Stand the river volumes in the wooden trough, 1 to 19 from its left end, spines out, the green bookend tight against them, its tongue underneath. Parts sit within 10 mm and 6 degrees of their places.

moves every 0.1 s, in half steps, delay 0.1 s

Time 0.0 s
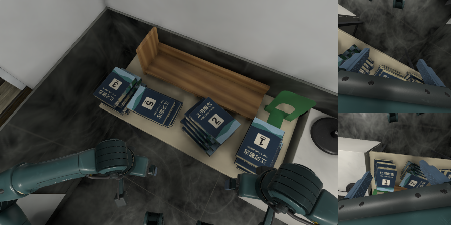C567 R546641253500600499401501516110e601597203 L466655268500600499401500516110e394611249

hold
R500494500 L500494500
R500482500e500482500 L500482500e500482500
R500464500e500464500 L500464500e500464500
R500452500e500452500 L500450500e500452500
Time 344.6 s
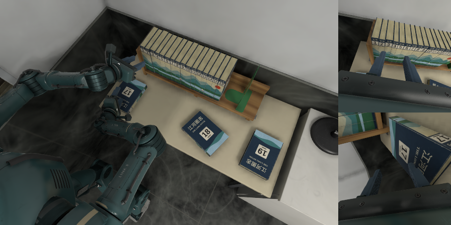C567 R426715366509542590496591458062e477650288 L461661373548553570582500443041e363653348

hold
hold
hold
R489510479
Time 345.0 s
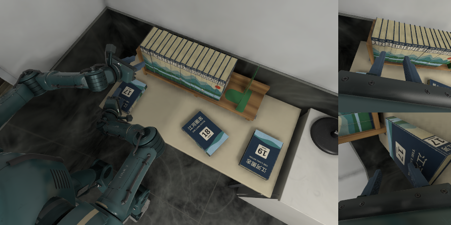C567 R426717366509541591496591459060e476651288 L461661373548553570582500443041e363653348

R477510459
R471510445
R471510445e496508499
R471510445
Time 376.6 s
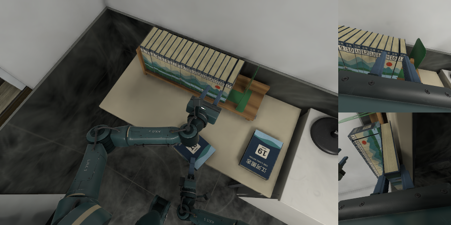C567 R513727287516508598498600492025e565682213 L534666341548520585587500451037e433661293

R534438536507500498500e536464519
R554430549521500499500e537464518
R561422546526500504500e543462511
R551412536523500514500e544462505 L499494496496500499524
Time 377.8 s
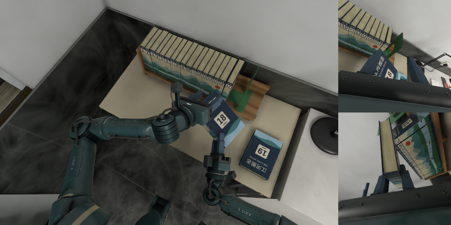C567 R539676304515484598458588521025e592659213 L524639320565549558576453455061e423647298

R559424527528496546500e522484485 L505456464460508486500
R558428525527496542500e517484488 L527488490474506489500
R537456516518496527500 L526504502487504495500
R515482506
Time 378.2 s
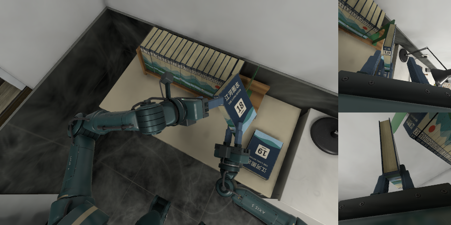C567 R550663309519474595435569532025e595656211 L525632313572555543569437465061e425646299

hold
hold
hold
hold
R498498500504500499500 L525518508496500501500
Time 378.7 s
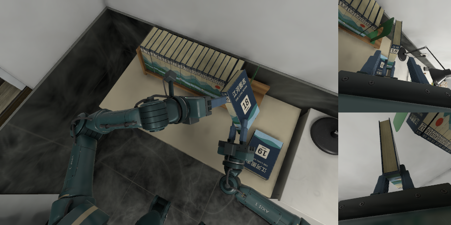C567 R552661310519472594431565533025e596656210 L527632314573555541568436465061e426646299

L549536519493502502500
L558544523
L548540522498500501500
L542536521
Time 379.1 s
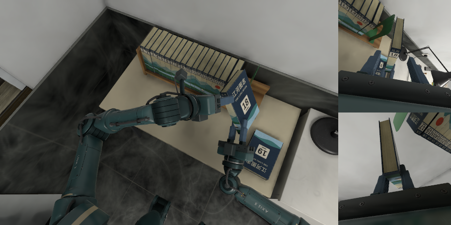C567 R552661310519472594431564534025e595656211 L536639317572557539569436467061e434649299

L538532520500500500500
L524520512
L509506504
hold
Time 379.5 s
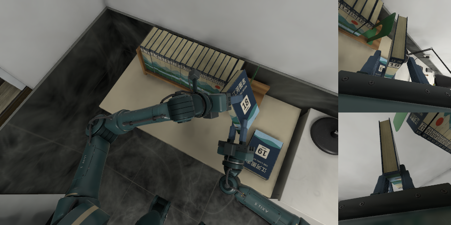C567 R552661310519472594431564534025e595656211 L542644321572558538569436467061e437650299

L498498500500500500460
L498500500500500500460
L500500500500500500460
L500500498500500500460
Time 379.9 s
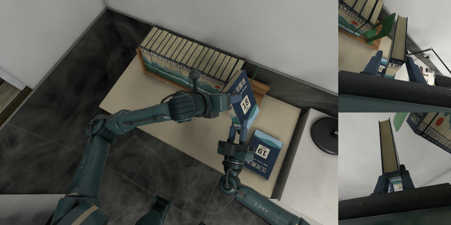C567 R552661310519472594431564534025e595656211 L542644321572558539569436467046e438650299

L500498498500500500460
hold
hold
hold
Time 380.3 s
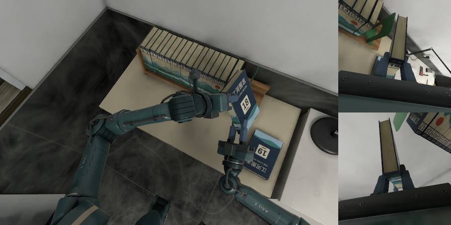C567 R552661310519472594431564534025e595656210 L542644321572558539569436467025e438650299

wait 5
L498498500
hold
R500498498
L500498500
R500500498500502500512
hold
hold
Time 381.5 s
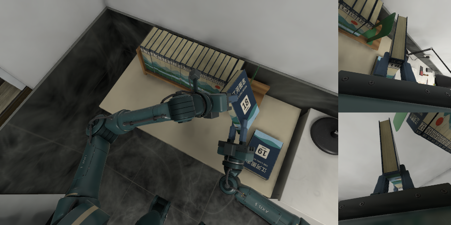C567 R552661309520472594431564534032e595656211 L542645321571559538570436467024e438650299

hold
R499502496500500500525
R494508476
R489514452
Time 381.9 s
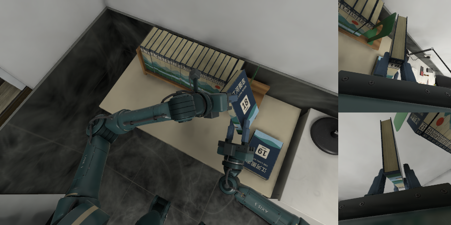C567 R551661309520472594432564534050e596657210 L542645321571559538570436467024e438650299

R487518437
R490522440498500500500e514510470 L500500498502500500500
R513540456482500489500e525490467 L501518496516498510500
R538558472464502481500e536472462 L501538494531498522500
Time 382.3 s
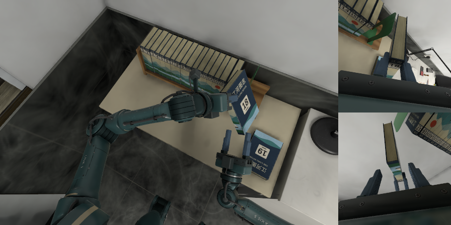C567 R549665298520473594431565533062e597659205 L542645321571559539570437467024e438650299

R554566481453502476500e539462458 L502550492538498530500
R554568481451502475500e536460464 L500550494537498532500
R555568479449502475500e531458469 L500548494537498532500
R553570476449502475500e525460475 L501548494538498530500
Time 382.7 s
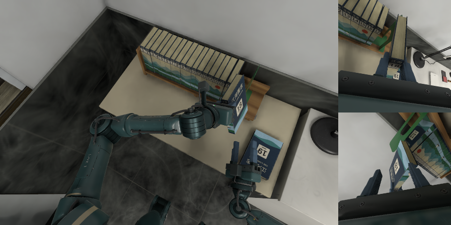C567 R559677293519498598444582512062e605652197 L542654320558560555581462456024e441650299

R555568477451502475500e519462482 L503548497536498528500
R555568477451504475500e517460490 L504552501530500526500
R556566475451504475500 L509552513522500520500
R556568473451502475500 L514552520514500512500
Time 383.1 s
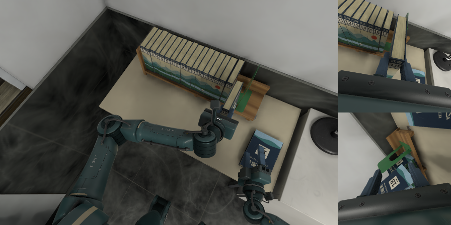C567 R571693288524532592461590478062e610643193 L543666320544555571587494451024e448651298

R559568472451502475500 L509536515507500504500
R554560474454504478500 L503510505504500501500
R533536484470502486500
R512514493
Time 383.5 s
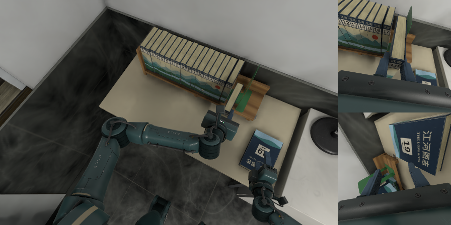C567 R582706283531554578475584452062e611638194 L545672322542553574587500451024e449653297

R503504497496500499500
R500500500
hold
L500504500
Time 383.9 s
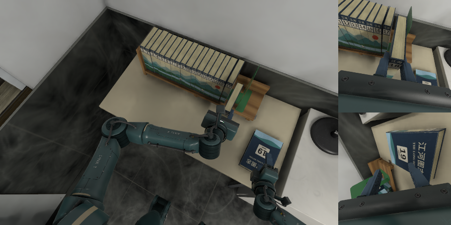C567 R583707282533558575477582447062e611638194 L545672322542554574587500451024e449652297

L501532502502500499500
L502560507
L510558519502500499500
L520534536
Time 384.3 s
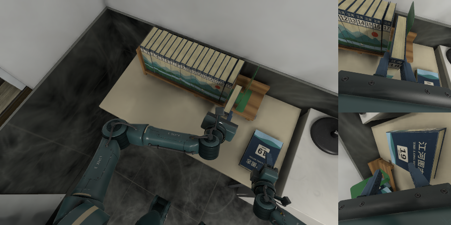C567 R583707282533558575477582447062e611638194 L545679323542553574587500451024e448655296

L533514556
L540504572
L546498580
L541498576
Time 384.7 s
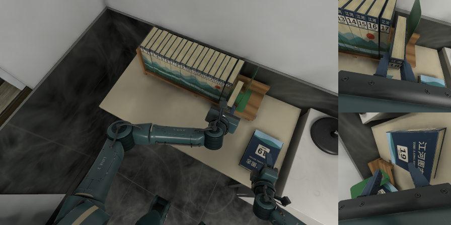C567 R583707282533558575477582447062e611638194 L551684334542553574587500451024e453655295

L520496551504500501500
R501504502 L498496524
R510526519502498499500e491510518 L485496511504500501500
R516550535 L483498510504500501500
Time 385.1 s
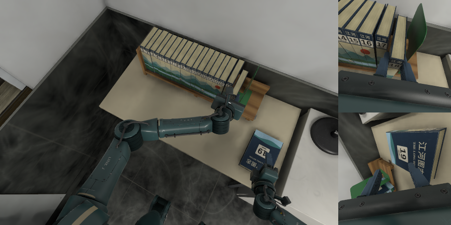C567 R584708282533557575477582448062e610638196 L556685345541552574587501451024e458653295

R514554528 L490504506502500499500
R505540512 L498508501500500498500
R500520500 L498506500500500498500
hold
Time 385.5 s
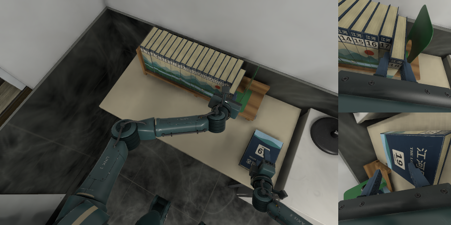C567 R586717287533557576477582448061e608643199 L554685346543552574587500450024e456654295

hold
hold
L502506500498500501528
hold
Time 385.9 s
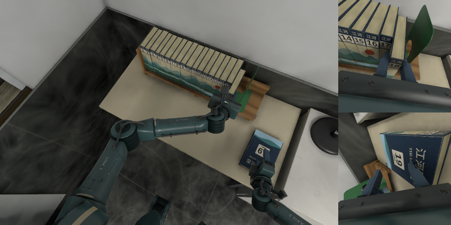C567 R586717287533556576478583449061e608643199 L554685346543551574587500450027e456654295

L502504500
hold
hold
hold
